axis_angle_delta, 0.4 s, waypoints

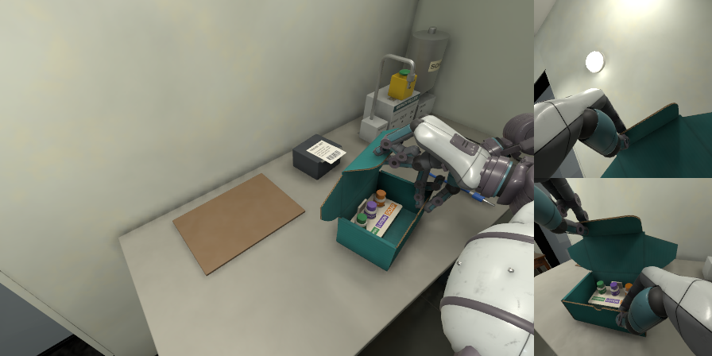R 792 -88 937, -16 59 -79, 96 26 0, 0, tips 22 49 153, 25 67 155, 8 56 79. L 852 37 1109, 75 21 -63, -61 -17 -78, 0, tips 21 -48 153, 25 -66 155, 9 -56 79. Base. Camera 581 455 1471, 66 -35 -67, -54 -84 -8

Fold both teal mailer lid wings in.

right position: 0.1 0.0 -0.1; rotation: 0.13 0.99 0.10 0.1; gripper: 0.0; thumb: 0.1 1.2 -0.4; index: 0.2 -1.3 -0.5; middle: 0.0 0.0 0.0
left position: 0.9 0.4 -2.2; rotation: 0.31 -0.95 0.00 6.6; thumb: 0.1 -1.2 -0.4; index: 0.2 1.5 -0.5; middle: 0.0 0.0 0.0
base: 0.0 0.0 0.0
